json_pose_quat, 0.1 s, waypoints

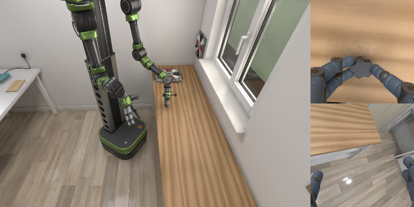R 548 -397 355, 66 -25 -71, 26 -81 53, 126, tips 0 -75 146, 12 74 147, -12 74 147. L 488 133 29, 0 0 -100, 55 -84 0, 25, tips 0 22 146, 12 -21 147, -12 -20 147. Base. Camera 988 -907 1092, -38 63 -67, 85 53 1
{"right": {"position": [0.548, -0.397, 0.355], "rotation": [0.218, 0.896, 0.224, 0.316], "gripper": 0.126, "thumb": [0.000, -0.075, 0.146], "index": [0.012, 0.074, 0.147], "middle": [-0.012, 0.074, 0.147]}, "left": {"position": [0.488, 0.133, 0.029], "rotation": [0.001, -0.958, -0.286, 0.001], "gripper": 0.025, "thumb": [0.000, 0.022, 0.146], "index": [0.012, -0.021, 0.147], "middle": [-0.012, -0.020, 0.147]}, "base": [0.000, 0.000, 0.000]}

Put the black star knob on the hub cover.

{"right": {"rotation": [0.214, 0.898, 0.225, 0.311]}, "left": {"position": [0.488, 0.133, 0.028], "rotation": [0.002, -0.958, -0.286, 0.001], "gripper": 0.008, "thumb": [0.000, 0.015, 0.144], "index": [0.012, -0.016, 0.145], "middle": [-0.012, -0.014, 0.145]}}
